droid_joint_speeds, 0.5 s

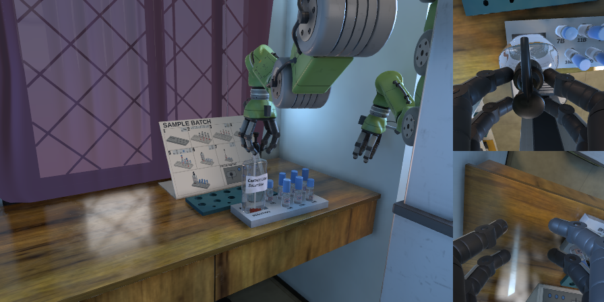R joints 37 -10 5 118 63 -137 -94, 357 -350 921, 18 9 -98, -39 92 1, 41, tips 19 -29 146, 18 29 147, -18 29 146, -18 -29 146. L joints -21 -34 80 60 49 -134 156, 411 69 981, 0 0 -100, -8 -100 0, 28, tips 18 21 147, 18 -23 147, -18 -23 147, -18 23 147. Torso joints 831. Base. Camera -331 592 1206, 85 -47 -25, -48 -88 1

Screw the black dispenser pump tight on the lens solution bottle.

[0.00, 0.00, 0.00, 0.00, 0.00, 0.00, 0.00, 0.67, 0.000, 0.000, 0.000, 0.000, 0.000, 0.000, 0.000, 0.000, 0.000, 0.000, 0.000, 0.000, 0.00, 0.00, 0.00, 0.00, 0.00, 0.00, -0.01, 0.93, 0.000, -0.031, -0.014, 0.000, 0.041, -0.020, 0.000, 0.043, -0.020, 0.000, -0.040, -0.018, 0.000, 0.000, 0.000, 0.000]
